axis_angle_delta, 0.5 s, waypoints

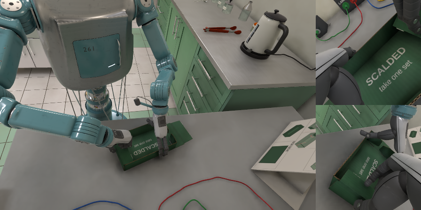R 512 -87 53, 0 -3 -100, 15 99 -3, 20, tips 15 22 124, 16 70 125, 6 43 74. L 526 65 24, -15 -5 -99, -97 20 14, 96, tips 16 36 106, 20 -131 106, 4 -130 109. Base. Camera 824 -227 695, -50 46 -74, 55 82 14

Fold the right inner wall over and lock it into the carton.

right position: 0.0 0.0 0.3; rotation: 0.57 0.71 0.42 0.4; gripper: 1.9; thumb: 0.0 -0.1 0.0; index: 0.0 -0.1 0.0; middle: 0.0 0.0 0.0
left position: 0.0 -0.3 -0.7; rotation: 0.20 0.51 -0.84 3.2; thumb: -0.2 -0.2 0.1; index: 0.1 0.4 0.3; middle: 0.0 0.0 0.0
base: 0.0 0.0 0.0
